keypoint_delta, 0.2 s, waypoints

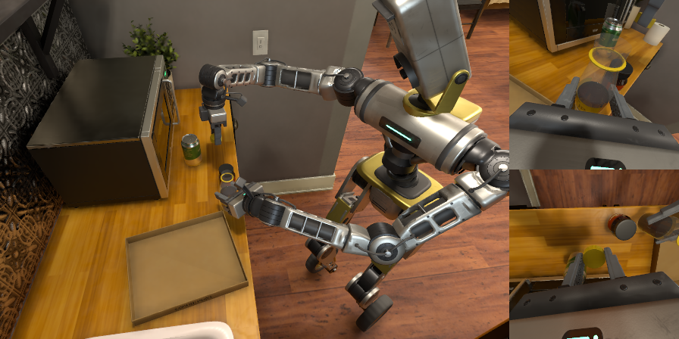R -125 639 775, -4 100 -5, 33 -3 -94, 37. L -87 725 620, -63 37 68, 73 0 68, 52. Camera 793, 0 71 70, 100 0 0

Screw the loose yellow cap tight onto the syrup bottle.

R510462472492499487503499502 L500500500497500496503500503
